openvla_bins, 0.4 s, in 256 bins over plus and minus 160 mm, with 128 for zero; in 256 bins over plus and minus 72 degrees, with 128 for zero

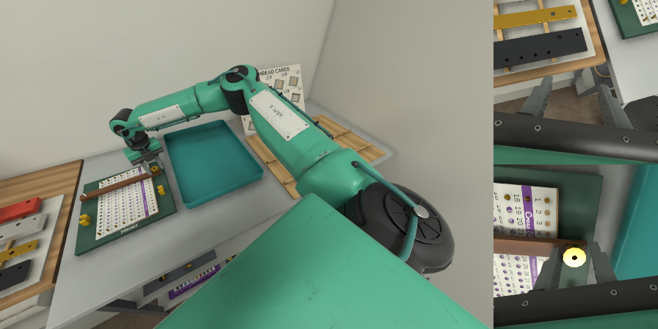R -367 17 659, 0 69 72, 71 -51 48, 37. L -597 308 274, -5 10 99, 100 -6 6, 60. Base. Head -39 46. Camera 1345, 0 -69 -72

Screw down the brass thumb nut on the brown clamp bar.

128 128 128 127 84 81 86 128 128 128 128 128 128 139 128 128 128 128 128
